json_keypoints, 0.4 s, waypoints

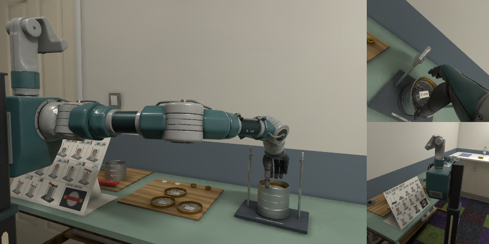R 348 -739 132, 2 0 -100, 97 -23 2, 96, tips 15 -14 122, 21 106 124, 4 107 125, -13 107 122, -28 104 103. Base. Camera -577 -657 416, 96 25 -10, 25 -97 2
{"arm": {"points": [345.5, -738.5, 252.3, 291.9, -725.4, 131.0, 404.7, -752.3, 133.7], "thumb": [15.0, -13.8, 122.3], "index": [21.1, 106.3, 124.0], "middle": [3.7, 106.9, 124.8], "ring": [-12.9, 107.4, 121.6], "little": [-28.0, 103.8, 102.6]}, "base": [0.0, 0.0, 0.000]}

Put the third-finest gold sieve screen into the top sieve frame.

{"arm": {"points": [351.3, -713.9, 290.4, 297.4, -702.5, 169.0, 411.1, -725.5, 171.8], "thumb": [15.0, -21.7, 117.3], "index": [21.2, 115.3, 119.0], "middle": [3.7, 114.4, 120.3], "ring": [-12.9, 115.4, 116.6], "little": [-28.0, 111.0, 97.6]}}
